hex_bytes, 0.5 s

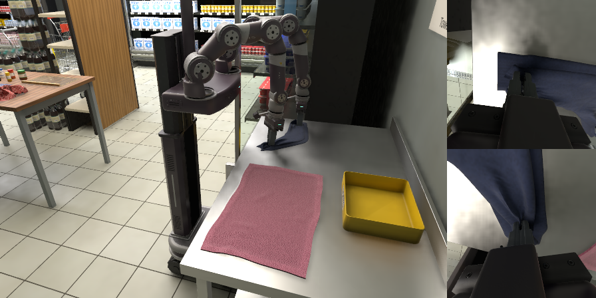R 207 652 1261, -9 100 -3, 34 0 -94, 4. L 387 652 1474, 1 100 0, -23 0 -97, 8. Base. Camera 1533, -1 48 88, 100 2 0

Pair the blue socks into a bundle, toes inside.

7BF7FB8137F17F28017BC80C72F8207FB7F680380A800800800
